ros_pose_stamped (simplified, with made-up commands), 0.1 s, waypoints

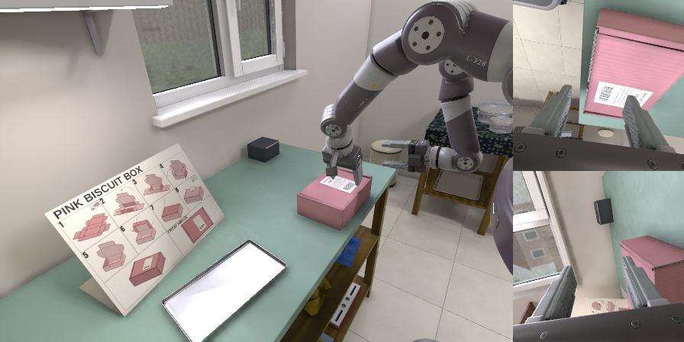R 442 -228 166, 99 -2 -16, -16 0 -99, 60. L 490 -9 169, -1 -42 -91, 100 -1 0, 66. Base. Camera 206 703 600, 59 -65 -47, -77 -64 -8
right_pose: {position: {x: 0.4420, y: -0.2284, z: 0.1656}, orientation: {x: -0.533, y: 0.544, z: -0.462, w: 0.454}}
right_gripper: {position: 0.0601}
left_pose: {position: {x: 0.4904, y: -0.0090, z: 0.1689}, orientation: {x: 0.693, y: 0.688, z: -0.154, w: 0.151}}
left_gripper: {position: 0.0663}
base: {forward: 0.0000, left: 0.0000, turn_left: 0.000}

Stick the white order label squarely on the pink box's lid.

right_pose: {position: {x: 0.4424, y: -0.2288, z: 0.1652}, orientation: {x: -0.534, y: 0.544, z: -0.464, w: 0.452}}
left_pose: {position: {x: 0.4752, y: 0.0414, z: 0.1839}, orientation: {x: 0.693, y: 0.688, z: -0.155, w: 0.148}}
left_gripper: {position: 0.0758}
base: {forward: 0.0005, left: -0.0001, turn_left: 0.000}
